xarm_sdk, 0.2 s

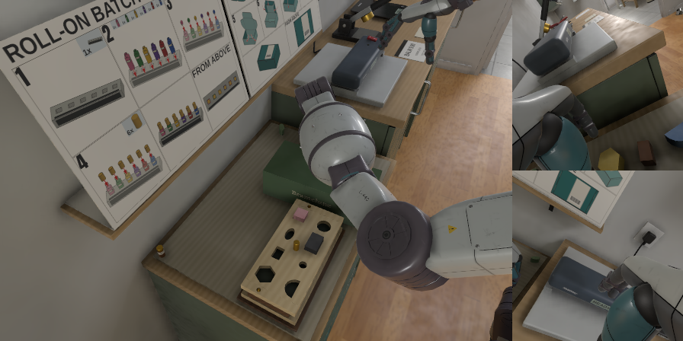R 631 -346 283, 3 0 -100, 100 -2 3, 119, tips 21 -14 152, 30 130 154, 6 130 155. L 718 -98 73, 0 -4 -100, -25 97 -3, 37, tips 21 -18 153, 22 -97 155, 8 -54 93. Camera 357 695 783, 45 -55 -70, -79 -62 -2
right.set_servo_cartesian([631.3, -345.9, 282.6, 178.0, -0.1, 89.1])
right.set_gripper_position(850)
right.move_thumb(21.3, -13.6, 151.9)
right.move_index(29.9, 129.6, 153.6)
right.move_middle(5.8, 130.3, 154.5)
left.set_servo_cartesian([717.7, -97.6, 73.0, -178.0, -0.8, -165.6])
left.set_gripper_position(266)
left.move_thumb(21.1, -18.1, 153.3)
left.move_index(21.7, -97.3, 154.9)
left.move_middle(8.4, -54.3, 92.8)

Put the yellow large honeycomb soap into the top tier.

right.set_servo_cartesian([631.5, -345.7, 283.4, 178.0, -0.1, 89.1])
right.move_thumb(21.2, -13.5, 151.9)
right.move_index(30.0, 129.5, 153.6)
right.move_middle(5.7, 130.2, 154.5)
left.set_servo_cartesian([718.8, -96.7, 62.5, -177.7, 0.2, -165.4])
left.set_gripper_position(268)
left.move_thumb(21.1, -18.3, 153.3)
left.move_index(22.0, -97.0, 154.9)
left.move_middle(8.4, -54.4, 92.6)
